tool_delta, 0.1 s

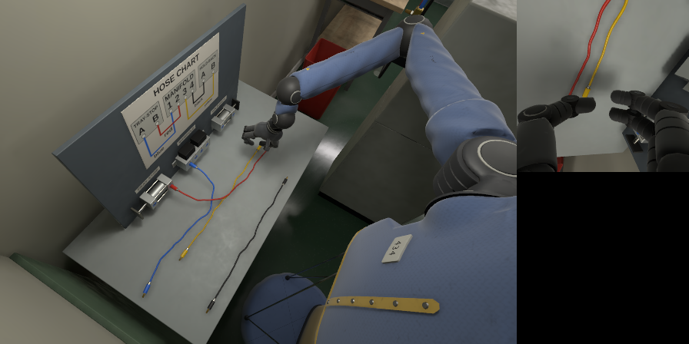R 126 918 668, -23 94 26, -96 -26 12, 21, tips 0 -22 159, 15 21 160, -15 21 160. Base. Camera 1011, 13 86 49, 99 -15 0

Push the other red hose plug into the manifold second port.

R467464506518511523499t500500500i500500500m500500500 B500500500
